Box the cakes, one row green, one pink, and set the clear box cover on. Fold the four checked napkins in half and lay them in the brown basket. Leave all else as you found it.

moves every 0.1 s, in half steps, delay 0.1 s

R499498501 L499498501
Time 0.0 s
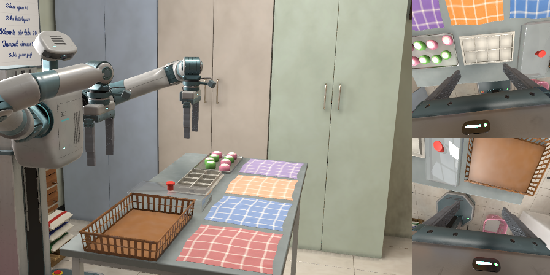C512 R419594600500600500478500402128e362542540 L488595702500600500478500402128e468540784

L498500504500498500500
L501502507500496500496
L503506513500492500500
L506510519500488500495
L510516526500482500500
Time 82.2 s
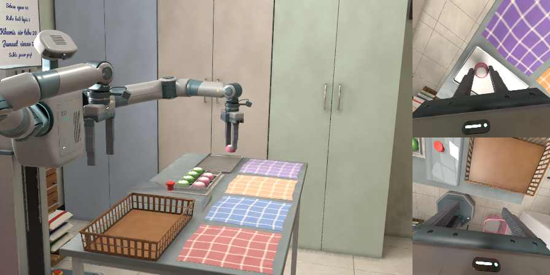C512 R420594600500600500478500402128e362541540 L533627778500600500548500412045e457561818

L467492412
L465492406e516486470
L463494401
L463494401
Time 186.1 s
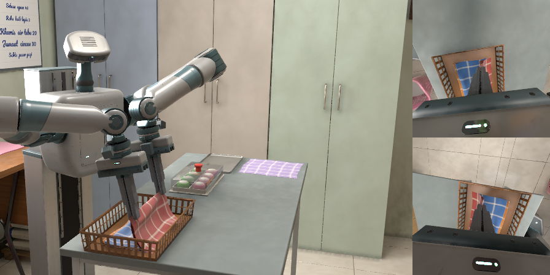C512 R452621544522598496406522527002e358545520 L466620594521597493594478474002e502523660

R468526512498500491500 L468526512498500491500
R470528511498500491500 L470528511498500491500
R468530512498500491500 L470530511496500493500
R468532512499500493500 L470532511496500493500
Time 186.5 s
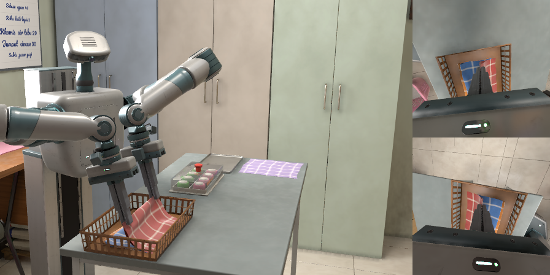C512 R447625546527596495407527526002e351549519 L461625595526596491593473474002e498523655

R468534512499500493500e466524501 L468534512498500494500
R471534512499500493500 L470534511498500494500
R474530510498500494500 L472532511498500494500
R477526510498500494500 L477528510
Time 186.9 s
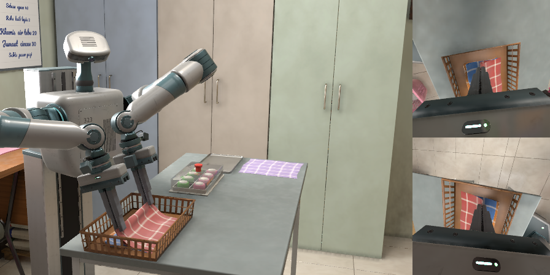C512 R442631547531595494409531526002e345553519 L457630597530595490591469474002e494524650

R483520507 L483522507499500496500
R487516506 L487516506
hold
R496504504
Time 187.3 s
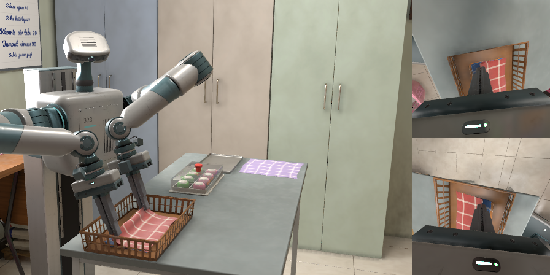C512 R439635548533594493409534526002e341556519 L453634597532594489591466475002e491526646

hold
hold
hold
R500498503499500499522 L500498503500500500522
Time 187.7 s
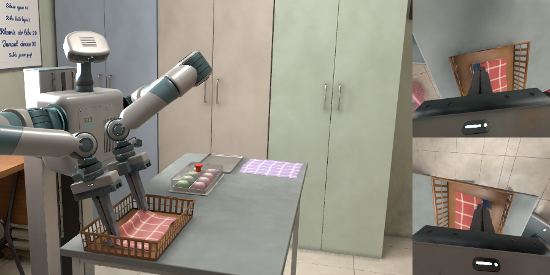C512 R439635548533594493409533526002e341557519 L453635598532594489591466475002e490526646

hold
hold
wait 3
R497492503501500501500 L497494503
R497488503501500504500 L497490503500500503500
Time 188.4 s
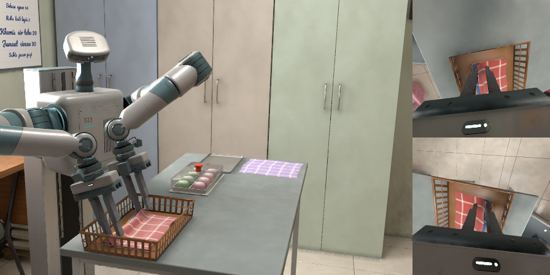C512 R439635548533594493410534526024e341557519 L453635598532594489591466475024e490526646

R494480502502500506500 L494482502502500506500
R493476504502500509500 L493476504502500509500
R493472504504500510500 L493472504504500510500e514490519
R494468505502500511500 L493468504502500511500
